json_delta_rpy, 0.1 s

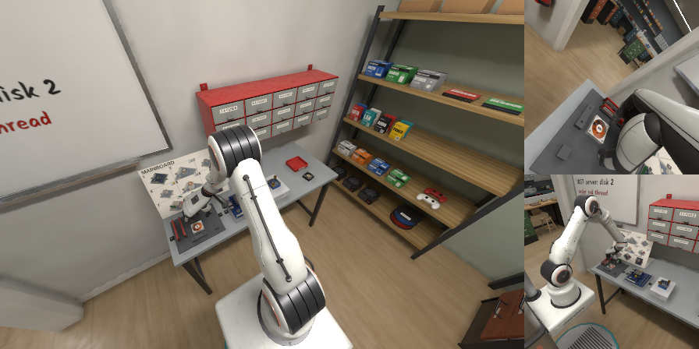R 612 131 72, 20 0 -98, 2 100 0, 34, tips 22 28 176, 22 104 178, 9 62 104, -14 57 92, -30 56 83. Base. Camera 12 114 880, 61 -38 -70, -52 -85 0

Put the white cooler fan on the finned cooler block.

{"arm": {"position": {"x": -2.6, "y": 8.1, "z": -2.2}, "rotation": {"roll": 0.1, "pitch": -0.2, "yaw": -0.3}, "grip": 0.30, "thumb": {"thumb_x": -0.1, "thumb_y": -4.6, "thumb_z": 0.8}, "index": {"index_x": -0.6, "index_y": 5.3, "index_z": 0.8}}}
